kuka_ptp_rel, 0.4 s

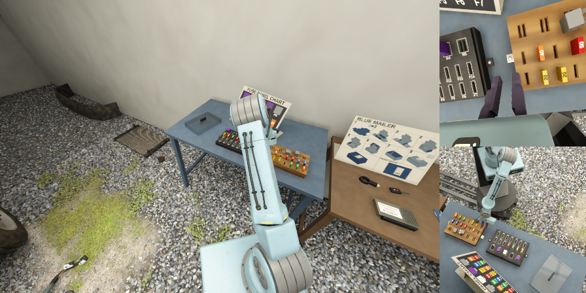R joints -5 46 -37 109 -75 -13 -68, 601 -243 99, 43 -37 -82, -67 -75 -1, 19. Torso joints 541. Base. Head -12 43. Camera 21 168 714, 72 -15 -68, -20 -98 0

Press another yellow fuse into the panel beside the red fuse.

PTP_REL {A1 0.99, A2 1.08, A3 -5.95, A4 5.35, A5 14.91, A6 -9.41, A7 -13.03}
